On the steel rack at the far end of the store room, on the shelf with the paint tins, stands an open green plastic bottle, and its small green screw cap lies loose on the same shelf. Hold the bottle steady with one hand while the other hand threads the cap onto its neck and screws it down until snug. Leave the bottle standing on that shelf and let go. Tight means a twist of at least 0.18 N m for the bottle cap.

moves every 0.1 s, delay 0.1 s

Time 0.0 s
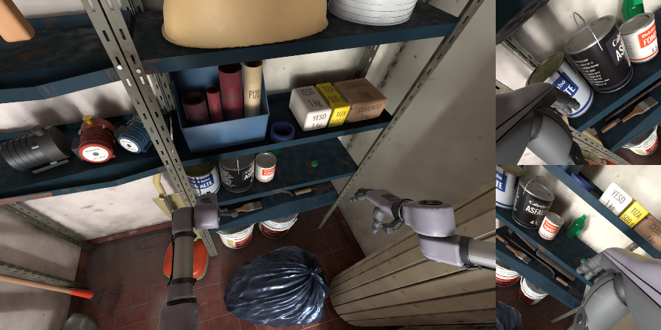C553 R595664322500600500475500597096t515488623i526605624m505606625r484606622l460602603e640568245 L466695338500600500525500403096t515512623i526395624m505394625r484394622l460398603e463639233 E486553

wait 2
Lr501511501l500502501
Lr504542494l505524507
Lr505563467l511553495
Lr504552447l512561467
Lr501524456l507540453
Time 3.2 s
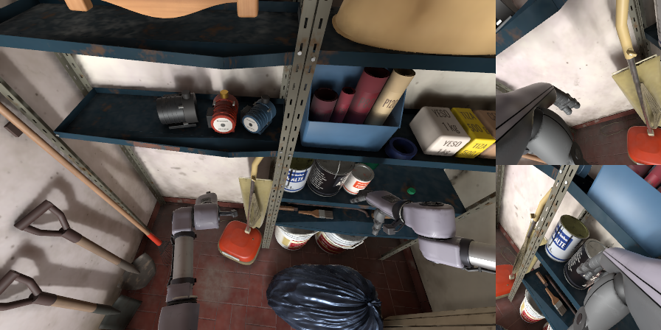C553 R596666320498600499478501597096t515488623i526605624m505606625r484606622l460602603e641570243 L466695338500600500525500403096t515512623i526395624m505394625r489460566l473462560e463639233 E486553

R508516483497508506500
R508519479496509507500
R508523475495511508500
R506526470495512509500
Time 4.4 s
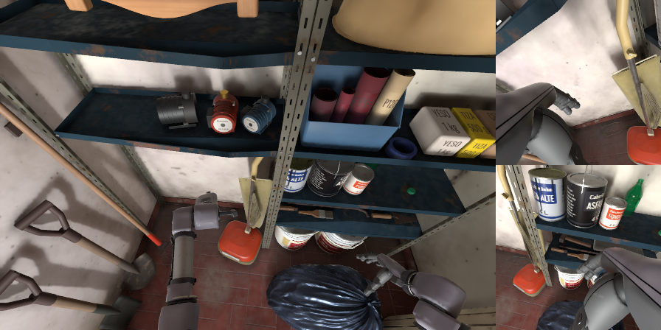C553 R593699278448585489529529591096t515488623i526605624m505606625r484606622l460602603e635609193 L466695338500600500525500403096t515512623i526395624m505394625r489460566l473462559e463639233 E486553

R469525456492516516500
R465522457492516517500
R461518461492516516500
R458515464493516516500
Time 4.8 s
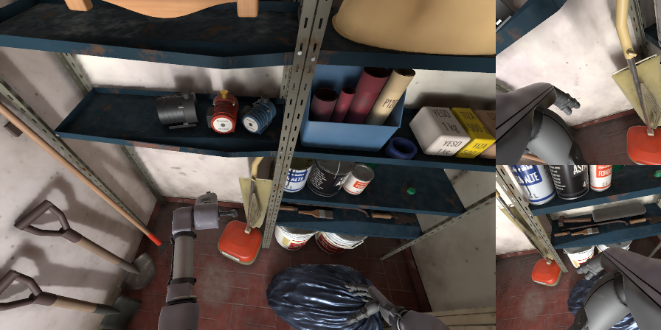C553 R579709259427569496540547578096t515488623i526605624m505606625r484606622l460602603e618620173 L466695338500600500525500403096t515512623i526395624m505394625r489460566l473462560e463639233 E486553

R456512468493515516500
R455508471494515516500
R457504476495514515500
R458502480495513514500
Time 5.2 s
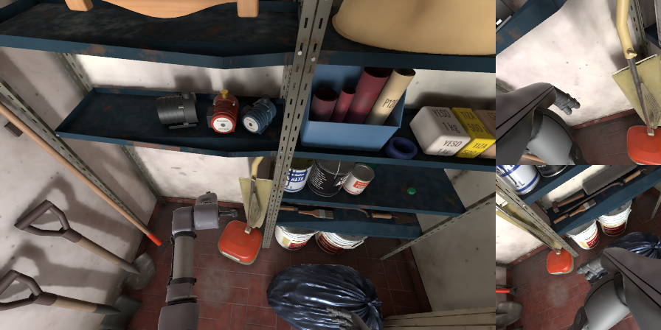C553 R559713246414550509544564563096t515488623i526605624m505606625r484606622l460602603e597626158 L466695338500600500525500403096t515512623i526395624m505394625r489460566l473462560e463639233 E486553

R460500484496511513500
R464498488496510512500
R467497491497509511500
R471496494498509509500
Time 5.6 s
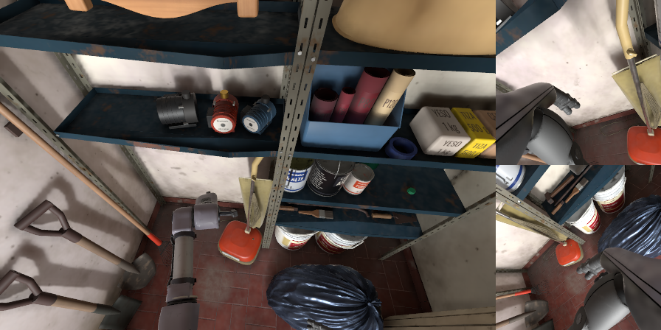C553 R542712240409534522541576551096t515488623i526605624m505606625r484606622l460602603e579627151 L466695338500600500525500403096t515512623i526395624m505394625r489460566l473462560e463639233 E486553

R476496496498507508500
R481496497498505506500
R486497499499504505500
R491498499499503503500
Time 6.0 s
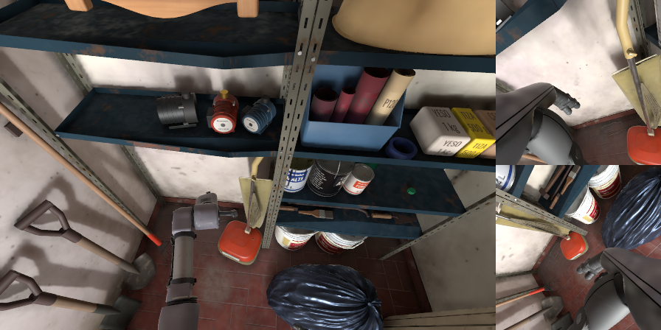C553 R532710239408525531537581545096t515488623i526605624m505606625r484606622l460602603e569626148 L466695338500600500525500403096t515512623i526395624m505394625r489460566l473462560e463639233 E486553

R496499499
hold
R500500500
hold
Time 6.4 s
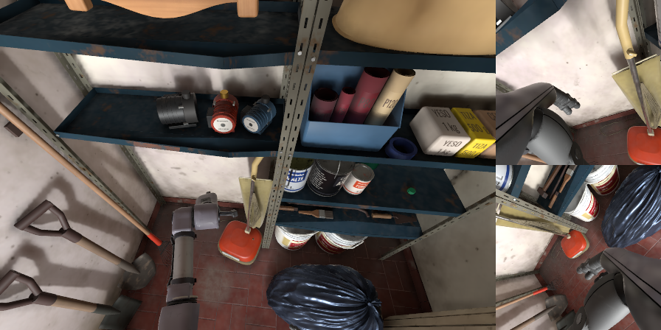C553 R530710238408524532537582544096t515488623i526605624m505606625r484606622l460602603e567626148 L466695338500600500525500403096t515512623i526395624m505394625r489460566l473462560e463639233 E486553

hold
L499500500
L495500500502498501500
L486501501505495502500
L475501502508491503500
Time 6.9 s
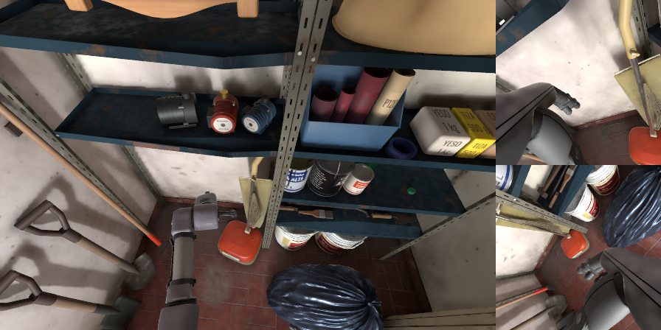C553 R531710239408524532537582544096t515488623i526605624m505606625r484606622l460602603e568626148 L464696338499600503528504404096t515512623i526395624m505394625r489460566l473462559e462640231 E486553

L464499502512487504500
L455496500516485505500
L449492497520485506500
L444486494524486506500
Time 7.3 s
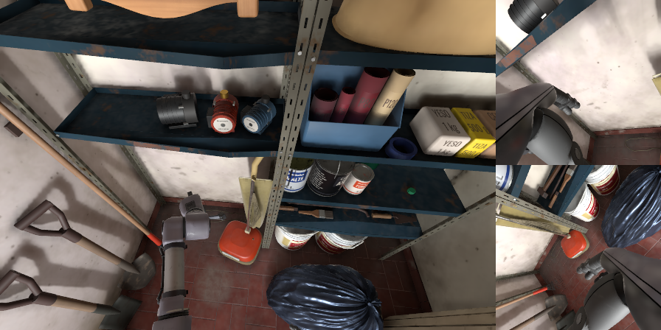C553 R531710239408524532537582544096t515488623i526605624m505606625r484606622l460602603e568626148 L445694339489596525546527416096t515512623i526395624m505394625r489460566l473462559e458645224 E486553

L444479491528488506500
L446471486531491507500
L456463482532497508500
L468453481532505511500
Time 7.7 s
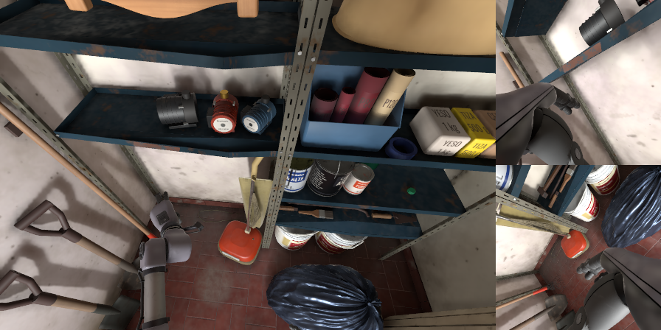C553 R531710239408524532536582544096t515488623i526605624m505606625r484606622l460602603e568626148 L422681335476576561551563442096t515512623i526395624m505394625r489460566l473462559e451651209 E486553

L485448486529514516500
L502450491523520519500
L514457491516524521500
L521468487509526520500e491502483
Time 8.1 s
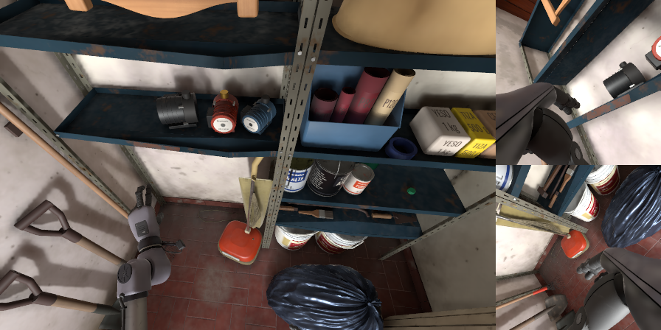C553 R531710239408524532536582544096t515488623i526605624m505606625r484606622l460602603e568626148 L421659331482544588517589458096t515512623i526394624m505394625r489460566l473462559e446654197 E486553

L524480483503526519500
L524492480497525518500
L519501479492522516500
L515508477489519515500
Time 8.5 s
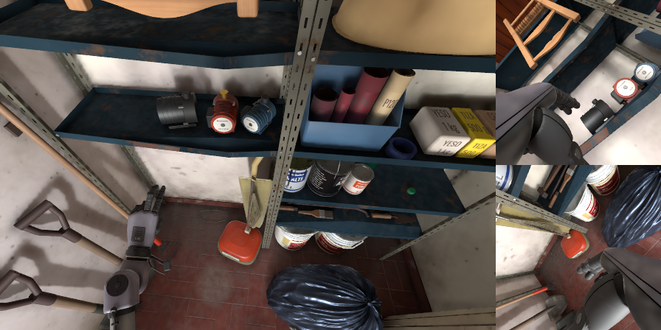C553 R530710238408524532536582544096t515488623i526605624m505606625r484606622l460602603e568626148 L432655322503545589477587457096t515512623i526394624m505394625r489460566l473462559e443654191 E486553

L509512478487514512500
L504514479487511510500
L501513482488508509500
L499511486490505507500
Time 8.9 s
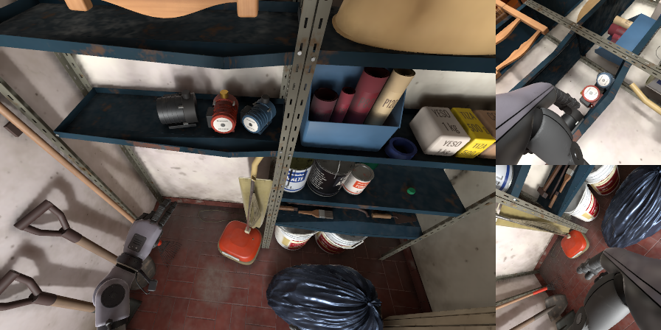C553 R530710238408524532536582544096t515488623i526605624m505606625r484606622l460602603e568626148 L434661313509562578456573448096t515512623i526395624m505394625r489460566l473462559e441654186 E486553

L499507491493503504500
L498504495496501502500
L499501498
hold
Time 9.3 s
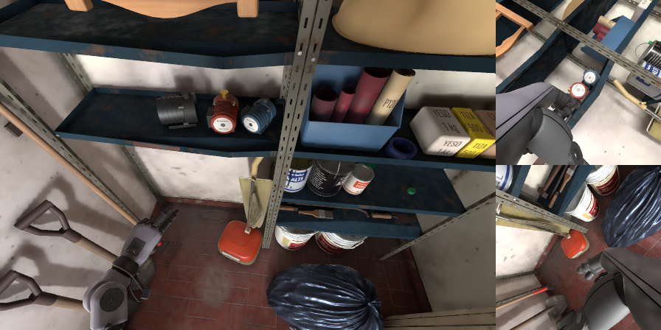C553 R530710239408524532537582544096t515488623i526605624m505606625r484606622l460602603e568626148 L434663310508567574452567444096t515512623i526395624m505394625r489460566l473462559e440654185 E486553

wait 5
L501499500
hold
hold
hold
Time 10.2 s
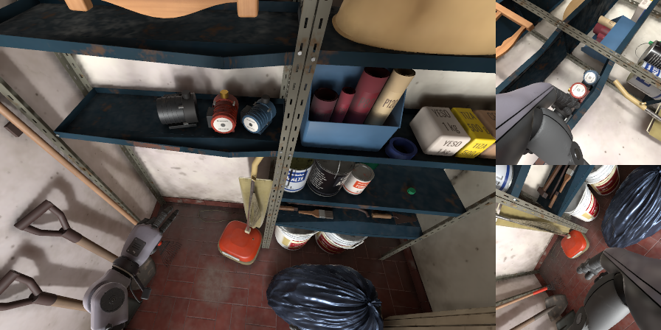C553 R530710238408524532537582544096t515488623i526605624m505606625r484606622l460602603e568626148 L434663310508567574452568444096t515512623i526395624m505394625r489460566l473462559e440654185 E486553

L500501500
R500503500 L500503501
R500507500e501507500 L500507500e499507501
R500511500e501513499 L500511500e499513501
R500516500e501517499 L500516500e499518501
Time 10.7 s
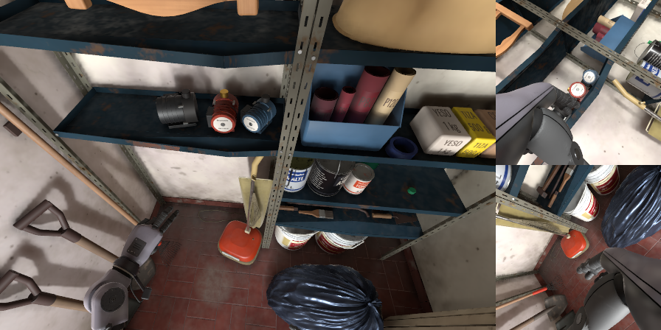C553 R530710238408524532536582544096t515488623i526605624m505606625r484606622l460602603e568626148 L434663310508567574452568444096t515512623i526395624m505394625r489460566l473462559e440654185 E486553

R500519500e501519500 L500519500e499519501
R500523500e502522502 L500524500e499521500
R500525500e502523502 L500526500e499521500
R500525500e501523502 L500525500e499521500
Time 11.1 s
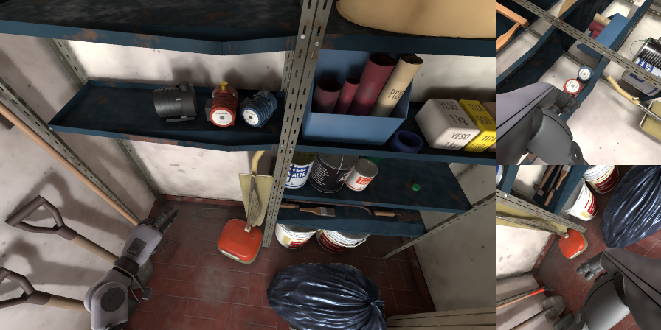C553 R531711238408524532536582544096t515488623i526605624m505606625r484606622l460602603e568627148 L434664310508567574452568444096t515512623i526395624m505394625r489460566l473462559e440654185 E486553

R500521500e501521501 L500521500e499520500
R500521500500500500500e501520500 L500521500e499520500
R500520500e500520500 L500520500e499521501
R500520500e500520499 L500520500e499521500
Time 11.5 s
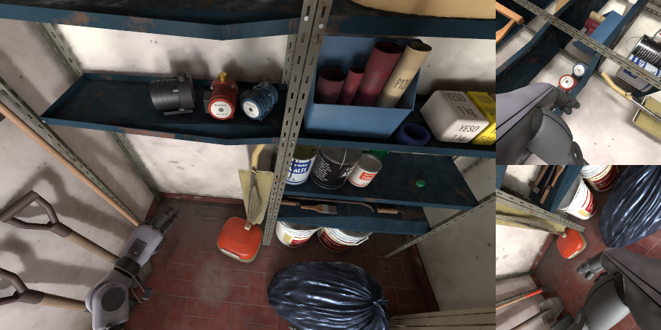C553 R531712239408523532536582544096t515488623i526605624m505606625r484606622l460602603e568627149 L434665310508567574452568444096t515512623i526395624m505394625r489460566l473462559e440654185 E486553

R500519499e500519499 L500519500e499520500
R500521500e500521500 L500521500e499520500
R500520500e500521500 L500520500e499521500
R500521500e500521500 L500521500e499521500
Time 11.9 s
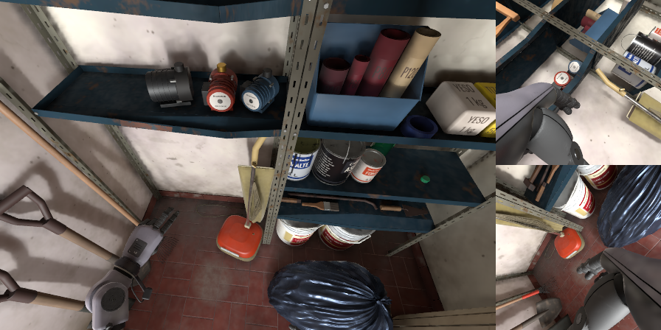C553 R531711239408523532536582544096t515488623i526605624m505606625r484606622l460602603e568627149 L434665310508567574452568444096t515512623i526395624m505394625r489460566l473462559e440654185 E486553

R500521500e500521500 L500521500e500521500
R500520500e500521500 L500520500e500521500
R500520500e500520500 L500519500e500520500
R500521500e500520500 L500520500e499521500
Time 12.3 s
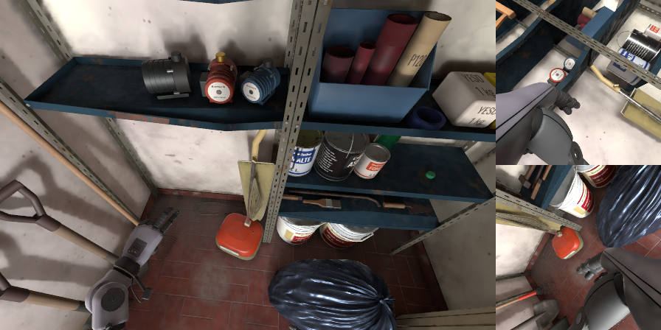C553 R531711238408523532536582544096t515488623i526605624m505606625r484606622l460602603e568627149 L434665310508567574452568444096t515512623i526395624m505394625r489460566l473462559e440654185 E486553

R500521500e500521500 L500521500e499521500
R500519500e500520499 L500520500e499521501
R500520500e500520499 L500520500e500521500
R500522500e500521500 L500522500e500521500
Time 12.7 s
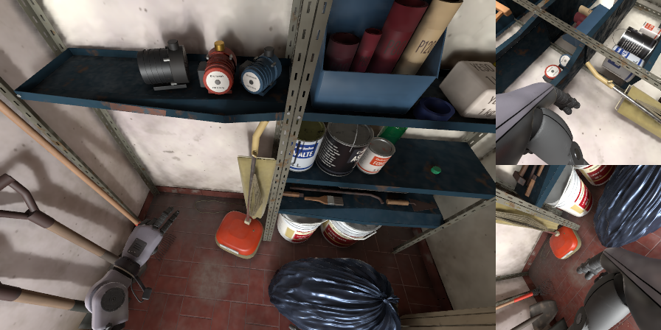C553 R531711239408523532536582544096t515488623i526605624m505606625r484606622l460602603e568627148 L434664310508567574452568444096t515512623i526395624m505394625r489460566l473462559e440654185 E486553

R500521500e500521500 L500521500e500521500
R500521500e500521500 L500521500e500521500
R500520500e500520500 L500520500e499521500
R500521500e500521500 L500521500e499521500
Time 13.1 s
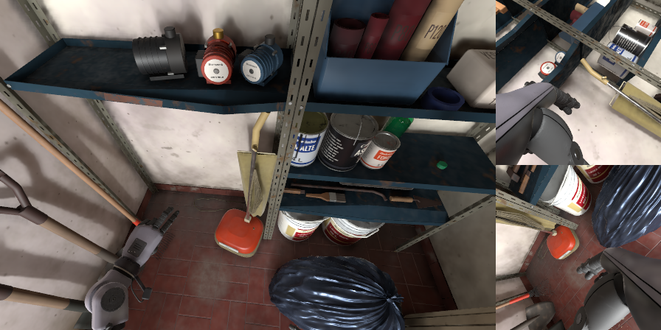C553 R531711239408523532536582544096t515488623i526605624m505606625r484606622l460602603e568627149 L434665310508567574452568444096t515512623i526395624m505394625r489460566l473462559e440654185 E486553

R500520500e500520500 L500520500e500521500
R500520500e500520500 L500520500e500521500
R500518500e500519499 L500518500e500521501
R500514500e499517497 L500514500e500520501
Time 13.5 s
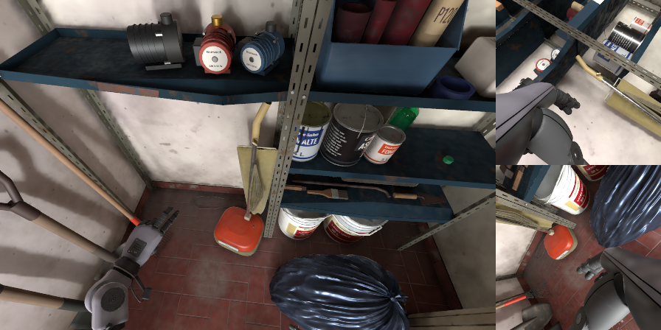C553 R531711239408523532536582544096t515488623i526605624m505606625r484606622l460602603e568627148 L434664310508567574452568444096t515512623i526395624m505394625r489460566l473462559e440654185 E486553

R500509500e499511498 L500508500e500513501
L500504500e500506501
hold
hold
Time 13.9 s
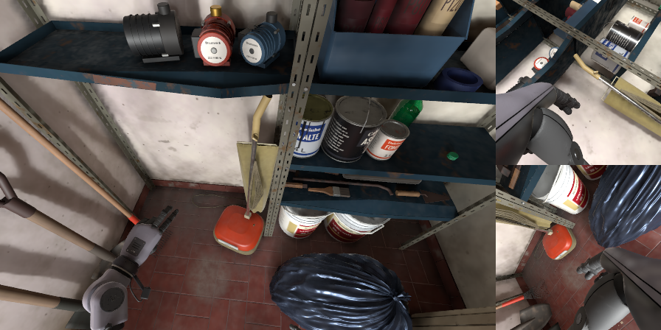C553 R531709239408523532536582544096t515488623i526605624m505606625r484606622l460602603e568626148 L434663310508567574452568444096t515512623i526395624m505394625r489460566l473462559e440654185 E486553

hold
E504489
E510469
E517451
E517449
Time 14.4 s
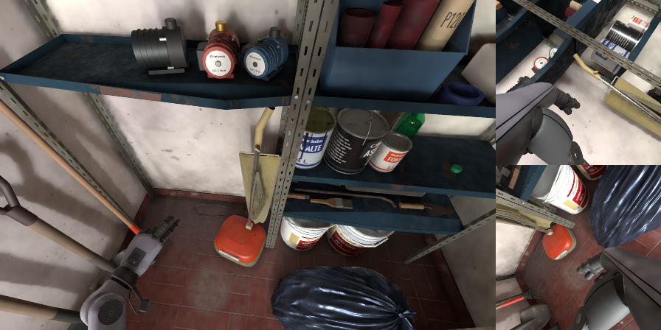C547 R531712236409523535538582543096t515488623i526605624m505606625r484606622l460602603e565628144 L437665311511567573450568446096t515512623i526395624m505394625r489460566l473462559e439656186 E488547

hold
hold
hold
hold
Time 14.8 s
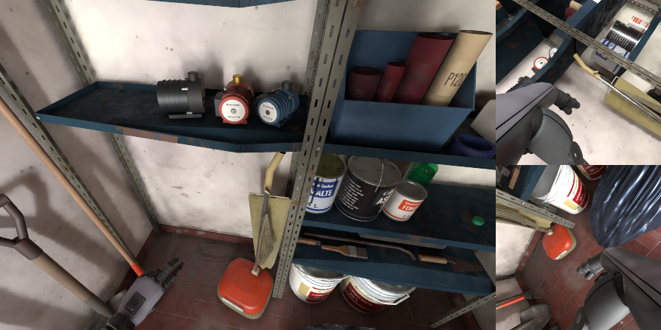C540 R531715233411523539539582542096t515488623i526605624m505606625r484606622l460602603e562631140 L440668312513567573448568448096t515512623i526395624m505394625r489460566l473462559e437659187 E490540

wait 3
B500499499
B501498495
B504495487
B507492479
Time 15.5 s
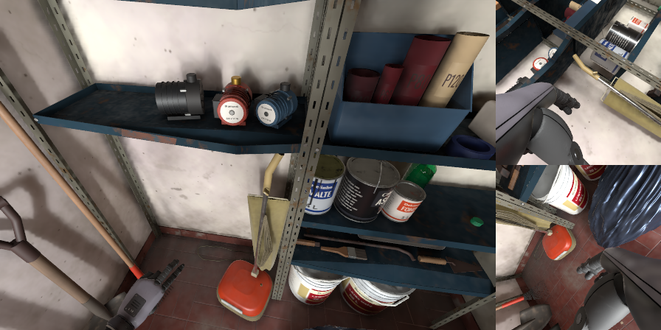C541 R531715233411523539539582541096t515488623i526605624m505606625r484606622l460602603e562631140 L440668312513567573448567447096t515512623i526395624m505394625r489460566l473462559e437659187 E490540

B509489471
B511487463
B513484456
B515481449
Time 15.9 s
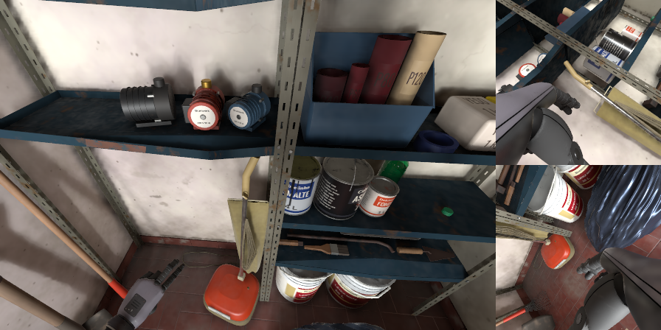C540 R531715233411523539539582541096t515488623i526605624m505606625r484606622l460602603e562631140 L440668312513567573448567447096t515512623i526395624m505394625r489460566l473462559e438659187 E490540

B516478443
B518476438
B520474431
B520473428
